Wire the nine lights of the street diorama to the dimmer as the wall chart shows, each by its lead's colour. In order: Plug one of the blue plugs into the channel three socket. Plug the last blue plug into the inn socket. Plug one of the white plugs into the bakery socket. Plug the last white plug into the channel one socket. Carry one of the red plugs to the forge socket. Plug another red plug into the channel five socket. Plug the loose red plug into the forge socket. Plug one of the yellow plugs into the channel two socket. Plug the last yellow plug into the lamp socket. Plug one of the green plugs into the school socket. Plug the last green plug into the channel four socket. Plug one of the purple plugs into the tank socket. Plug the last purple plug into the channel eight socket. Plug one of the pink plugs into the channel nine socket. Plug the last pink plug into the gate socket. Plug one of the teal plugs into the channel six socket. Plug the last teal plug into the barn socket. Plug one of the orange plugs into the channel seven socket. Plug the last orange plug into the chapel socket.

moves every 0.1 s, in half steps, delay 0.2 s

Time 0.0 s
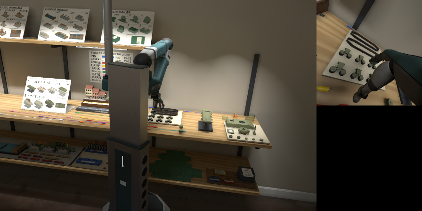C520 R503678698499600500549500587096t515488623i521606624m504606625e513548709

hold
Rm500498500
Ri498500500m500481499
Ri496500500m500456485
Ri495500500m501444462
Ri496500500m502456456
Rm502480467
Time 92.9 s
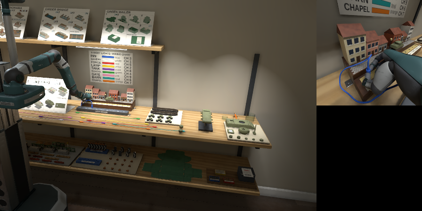C520 R335692786477576561591495541001t518535607i519558607m507545563e304577704

R499514498
R500516500
R500516500
R500518500
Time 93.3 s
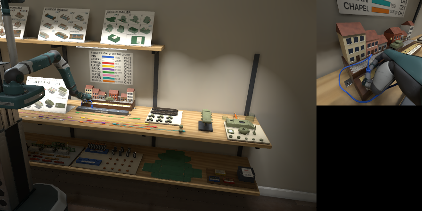C520 R335693786477576561591495541001t519535606i519558607m507545563e304578704

R500518500
R500518500
R500518500
R500518500
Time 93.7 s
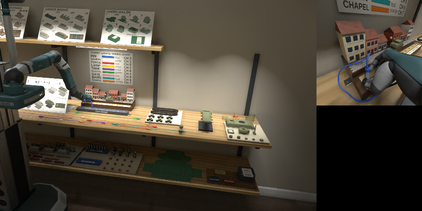C520 R335694786477576561591495541001t519535606i519558607m507545563e305579704

hold
hold
hold
hold
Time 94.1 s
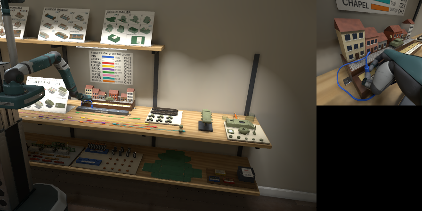C520 R335695785477576561591495541001t519536606i519558607m507545563e305580705

R499510503
R499514503
hold
hold
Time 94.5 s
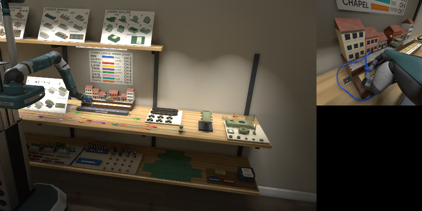C520 R335695785477576561591495541001t519536606i519558607m507545563e305580705

R499504503t500518490
R499498503t500514493i502488493
R499496503t500505498i501495498
Rt500499500i500501500
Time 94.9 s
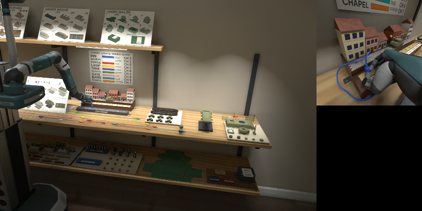C520 R335695785477576560591496541000t519536606i518558607m507545563e305580705

Rt501496500i500503500
Rt501494500i500505500
Rt500492501i499508500m500499505
Rt499495501i499508500m500498507
Rt498497500i498509501m500498508
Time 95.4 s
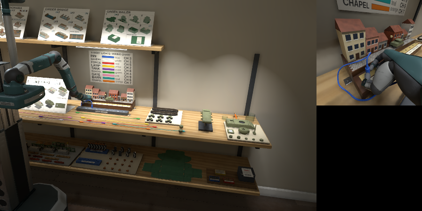C520 R335695786477576560591495541005t519532606i519560607m507545563e304579705

R503498501m500500506
R507490491500502500500i499506502m500501505
R511478479
R509454478500502500500i500500501
